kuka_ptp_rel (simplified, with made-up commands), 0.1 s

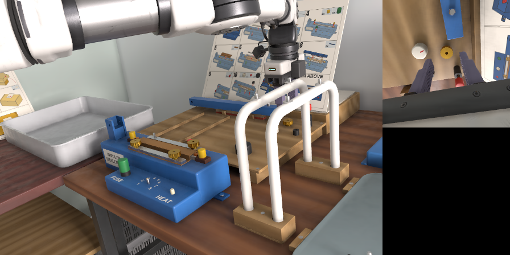R joints 38 91 -102 56 -82 81 -67, 895 -119 50, 0 0 -100, 100 -9 0, 46. Torso joints 661. Base. Camera 113 -473 328, 71 62 -33, 60 -78 -15

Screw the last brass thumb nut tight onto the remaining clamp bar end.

PTP_REL {A1 -0.03, A2 -0.01, A3 0.00, A4 -0.05, A5 0.00, A6 -0.01, A7 -0.02}
